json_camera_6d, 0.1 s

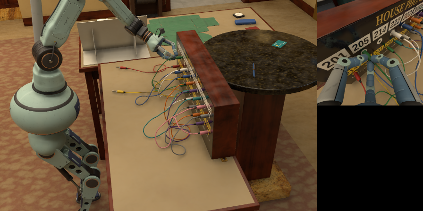R 76 -247 1871, 80 60 -4, -60 78 -18, 7, tips 0 -14 146, 9 5 146, -9 6 146. Base. Camera 1085, -4 -81 -58
{"arm": {"position": [0.076, -0.247, 1.871], "rotation": [0.082, -0.167, -0.983, -0.597, 0.781, -0.182], "gripper": 0.007, "thumb": [0.000, -0.014, 0.146], "index": [0.009, 0.005, 0.146], "middle": [-0.009, 0.006, 0.146]}, "base": [0.000, 0.000, 0.000]}

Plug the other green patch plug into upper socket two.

{"arm": {"position": [0.072, -0.246, 1.871], "rotation": [0.081, -0.167, -0.983, -0.592, 0.785, -0.182], "gripper": 0.018, "thumb": [0.000, -0.015, 0.146], "index": [0.016, 0.009, 0.147], "middle": [-0.016, 0.009, 0.147]}, "base": [0.000, 0.000, 0.000]}
